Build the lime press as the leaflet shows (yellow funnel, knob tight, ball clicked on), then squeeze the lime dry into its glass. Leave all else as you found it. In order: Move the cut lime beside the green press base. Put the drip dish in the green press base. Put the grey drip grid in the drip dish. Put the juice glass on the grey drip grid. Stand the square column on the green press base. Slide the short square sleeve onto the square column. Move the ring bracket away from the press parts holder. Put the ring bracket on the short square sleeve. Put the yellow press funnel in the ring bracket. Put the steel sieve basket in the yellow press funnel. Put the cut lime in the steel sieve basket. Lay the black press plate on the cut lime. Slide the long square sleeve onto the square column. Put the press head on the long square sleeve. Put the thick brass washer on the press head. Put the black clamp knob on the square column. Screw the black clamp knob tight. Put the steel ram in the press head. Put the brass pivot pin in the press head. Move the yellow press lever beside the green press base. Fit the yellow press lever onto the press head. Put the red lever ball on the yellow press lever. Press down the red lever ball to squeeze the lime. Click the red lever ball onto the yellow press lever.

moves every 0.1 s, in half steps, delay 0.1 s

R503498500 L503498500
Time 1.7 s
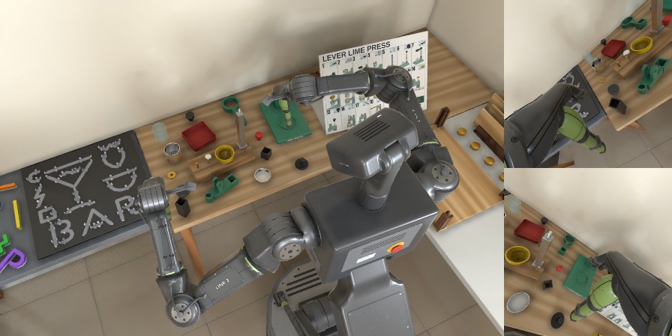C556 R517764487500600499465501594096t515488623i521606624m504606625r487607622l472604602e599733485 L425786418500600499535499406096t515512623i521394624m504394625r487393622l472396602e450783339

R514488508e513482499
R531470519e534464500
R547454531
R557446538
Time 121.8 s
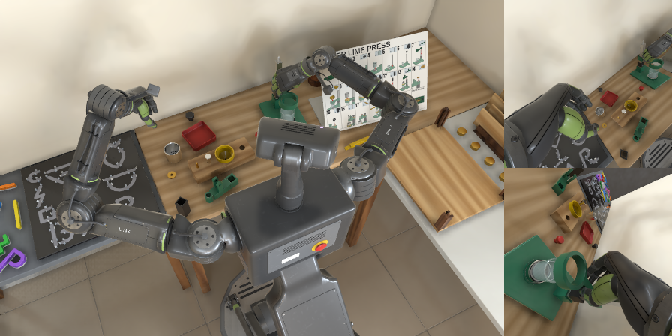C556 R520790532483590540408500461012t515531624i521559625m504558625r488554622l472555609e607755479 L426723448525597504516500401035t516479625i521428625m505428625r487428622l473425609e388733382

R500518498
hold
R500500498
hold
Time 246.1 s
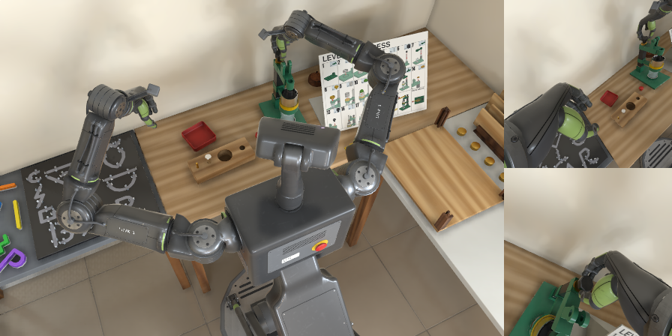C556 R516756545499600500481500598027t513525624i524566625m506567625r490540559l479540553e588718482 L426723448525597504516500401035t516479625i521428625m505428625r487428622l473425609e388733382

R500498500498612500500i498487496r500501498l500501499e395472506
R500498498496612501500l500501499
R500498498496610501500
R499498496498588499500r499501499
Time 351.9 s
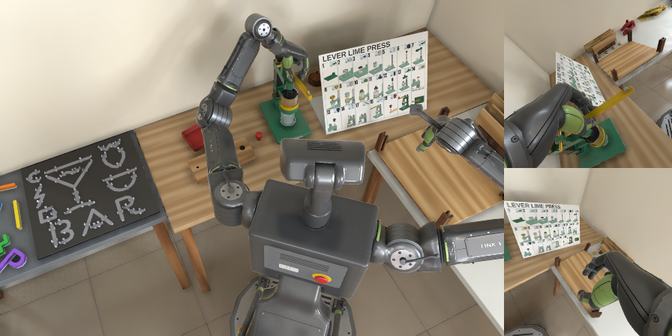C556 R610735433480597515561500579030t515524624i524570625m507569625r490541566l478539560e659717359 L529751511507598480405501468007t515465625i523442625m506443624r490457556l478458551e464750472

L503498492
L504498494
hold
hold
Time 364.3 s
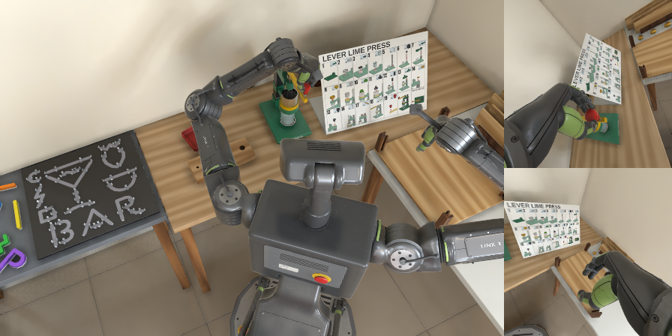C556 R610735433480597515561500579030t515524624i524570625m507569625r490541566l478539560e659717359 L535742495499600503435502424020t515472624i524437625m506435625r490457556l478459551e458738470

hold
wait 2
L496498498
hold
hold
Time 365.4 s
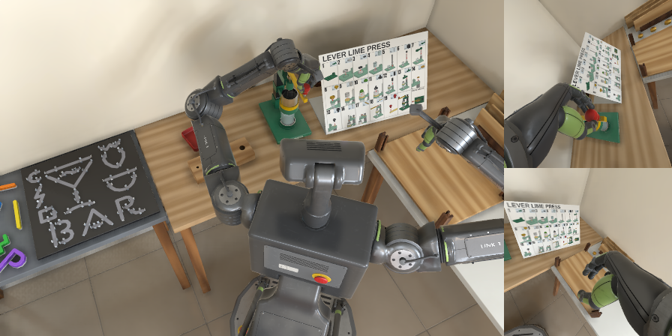C556 R610735433480597515561500579030t515524624i524570625m507569625r490541566l478539560e659717359 L535743494496600503435500424020t515472624i524437625m506435625r490457556l478459551e458738470

L500508498
L500510498
L498512498
L496512498
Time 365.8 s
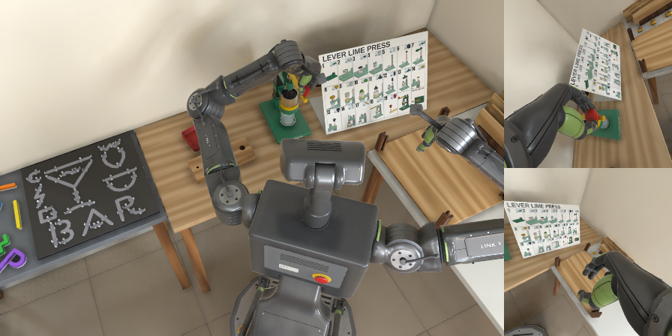C556 R610735433480597515561500579030t515524624i524570625m507569625r490541566l478539560e659717359 L535745494492600503435498424020t515472624i524437625m506435625r490457556l478459551e459738470

hold
L498500498
hold
hold
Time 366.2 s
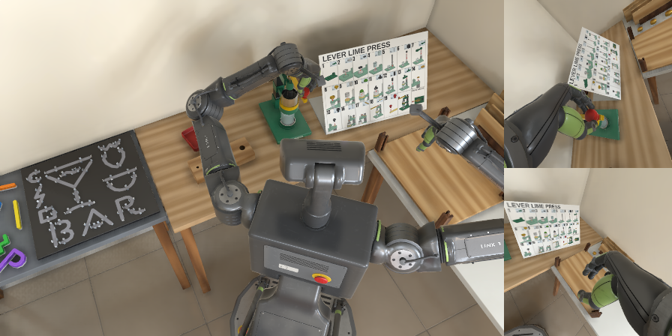C556 R610735433480597515561500579030t515524624i524570625m507569625r490541566l478539560e659717359 L535747494493600503435498424020t515472624i524437625m506436625r490457556l478459551e459739470

hold
Lt500491498i499504499m500504498
L498496498t499500500i500501500m500501500
Lt500502500i500498500m500498500
Lt500504500i500496500m500496500
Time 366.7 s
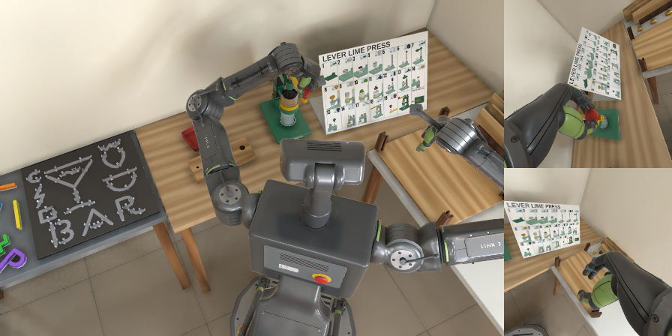C556 R610735433480597515561500579030t515524624i524570625m507569625r490541566l478539560e659717359 L535747494493600503435498424022t515473624i524437625m506435625r490457556l478459551e459739470

Lt500509500i500488500m500489500r500501502l500501501
L498494498t500511500i500487500m500488500r500500504l501503503
L500478496t500508500r500501504l501502505
L502460496t500503500i499496500m500497500r500503504
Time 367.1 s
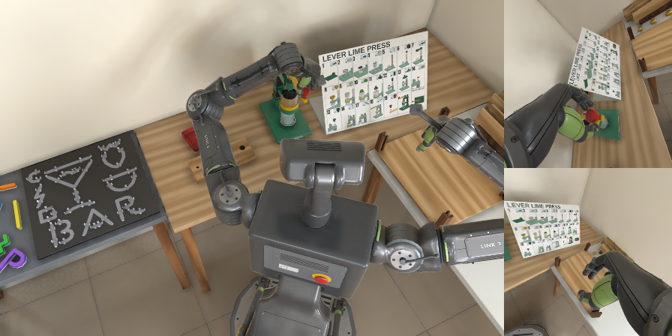C556 R610735433480597515561500579030t515524624i524570625m507569625r490541566l478539560e659717359 L535747494492600503435498424040t515481624i524426625m506425625r490457558l478460552e459739470

L504446496r500503504e510454495
L502442496r500501504l500499503e505446492
L500452496500500500500r500499503l500500504
L500468496r500500502l500500502
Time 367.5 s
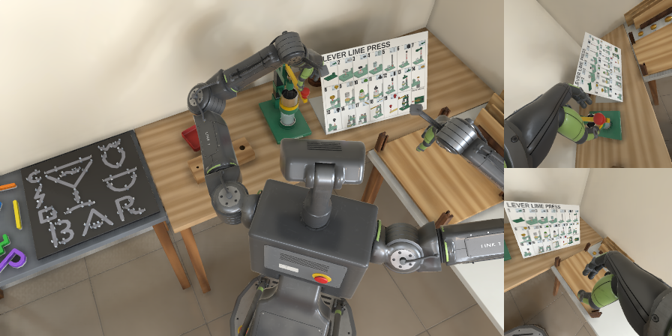C556 R610735433480597515561500579030t515524624i524570625m507569625r490541566l478539560e659717359 L536736494493600503435498424047t515484624i524422625m506422625r490460563l479461556e461730469

L500484498r500500502l500500501
Ll501500501
hold
hold
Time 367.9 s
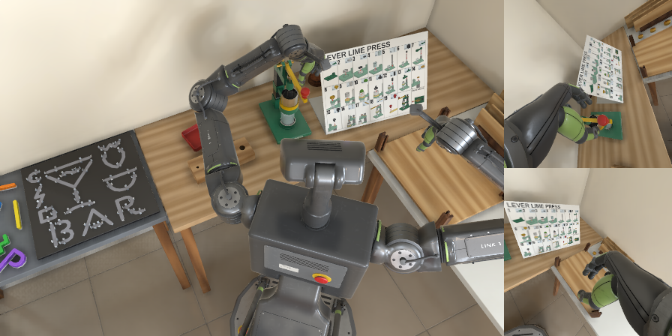C556 R610735433480597515561500579030t515524624i524570625m507569625r490541566l478539560e659717359 L536732494492600503435497424047t515484624i523422625m506422625r490460566l479461559e463728469

hold
Lt516494501i501489500m500495501r500500501
Lt542472493i502467495m500479503r499500517l500501504
Lt552450477i503447481m499456498r496474548l496493528
Lt536435460i502452477m498441484r491422546l488461544
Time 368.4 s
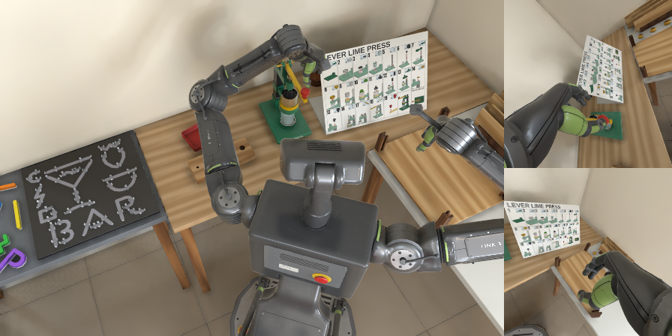C556 R610735433480597515561500579030t515524624i524570625m507569625r490541566l478539560e659717359 L536732494492600503435498424050t544470623i525400624m506409628r490461577l479462563e462728469

Lt504437455m498453480r493402516l479424524
Lt486458470r496423484l484425497
Lt486479484i500494494m500489491l494457485
Lt492494497i500495494m500492492r500489490l500487490
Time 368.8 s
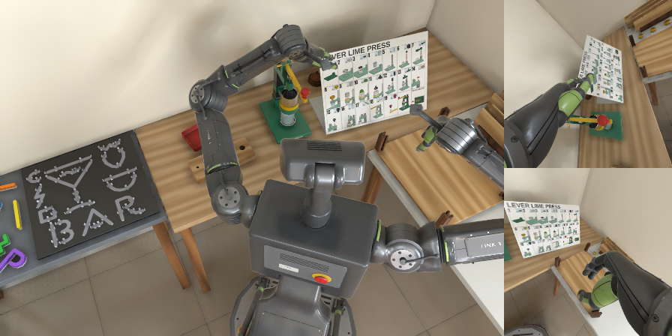C556 R610735433480597515561500579030t515524624i524570625m507569625r490541566l478539560e659717359 L536732494492600503435497424027t562400576i527361602m504354609r482362604l460386593e462728469

Lt496498500r500496496l501495495
L500506498504506494500r500498498
L502516500507514485500t498500501l500497497
L502526500511518479500t499500500
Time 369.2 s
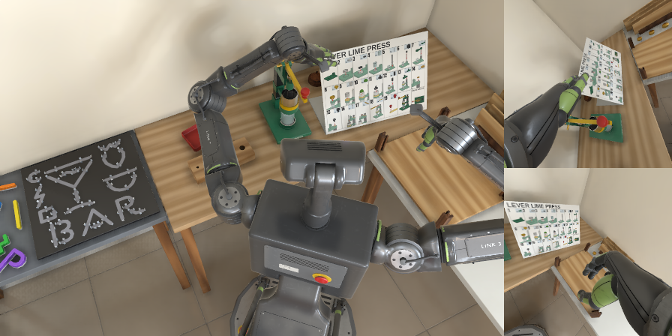C556 R610735433480597515561500579030t515524624i524570625m507569625r490541566l478539560e659717359 L537733494496600505432501427029t556396575i527357597m504347602r482356598l460378586e462729469

L504528500512520477500
L506530500512520477500
L506530500512520477500
L506530500512520477500
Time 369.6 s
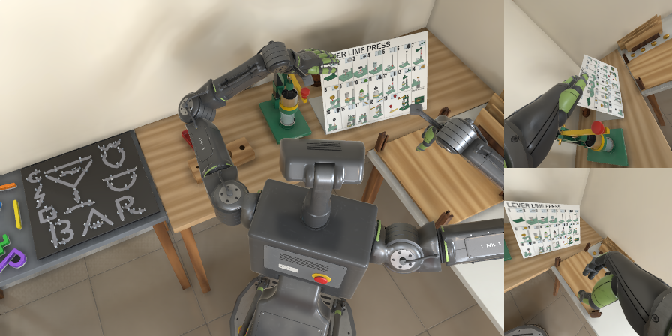C556 R610735433480597515561500579030t515524624i524570625m507569625r490541566l478539560e659717359 L539740495514598514424519438029t555396575i527357597m504347602r482356598l460377585e453740468

L506530502512520477500
L506530502512520477500
L506532502512520477500
L506538502510518477500
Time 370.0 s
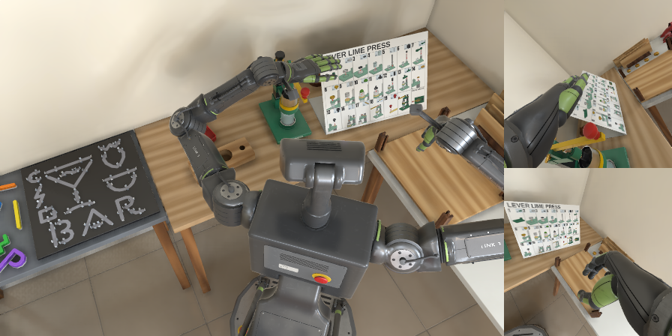C556 R610735433480597515561500579030t515524624i524570625m507569625r490541566l478539560e659717359 L542747495533592519420538454029t555396575i527357597m504347602r482355598l460377585e445752465

L504542502509516481500e466540474
L502540500505510490500e475528480
L502530498502504496500
L502516498
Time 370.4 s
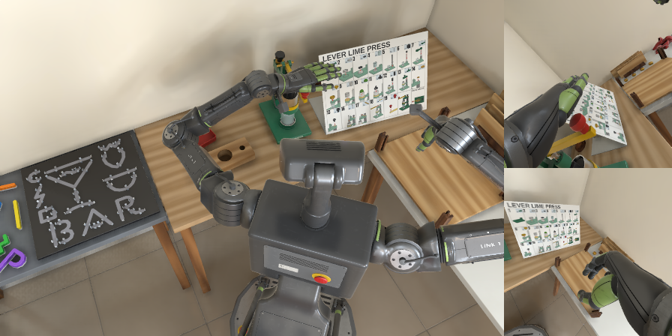C556 R610735433480597515561500579030t515524624i524570625m507569625r490541566l478539560e659717359 L543756496545587520421550464029t555396575i527357597m504347602r482355598l460377585e438761460

hold
hold
L498498498
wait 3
L498516498
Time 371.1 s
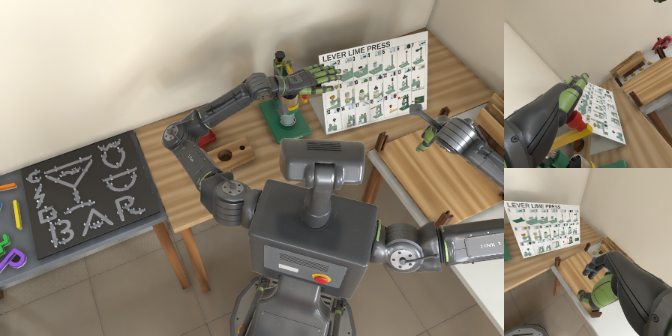C556 R610735433480597515561500579030t515524624i524570625m507569625r490541566l478539560e659717359 L543757496545587520421550464029t555396575i527357597m504347602r482355598l460377585e438762459

L496530498
L498528498
L500516498
L500510498
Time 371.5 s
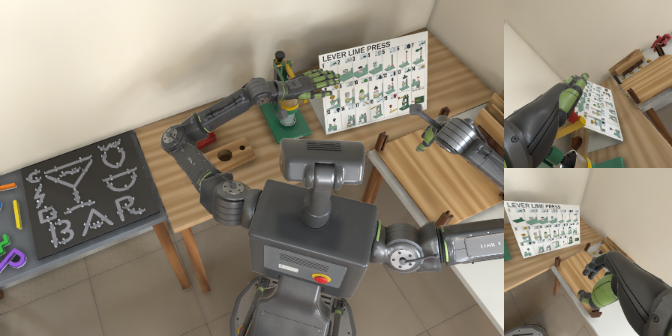C556 R610735433480597515561500579030t515524624i524570625m507569625r490541566l478539560e659717359 L543763495545587520421550464029t555396575i527357597m504347602r482355598l460377585e436765458

L500508498
L500508498
L502508498
L502510498
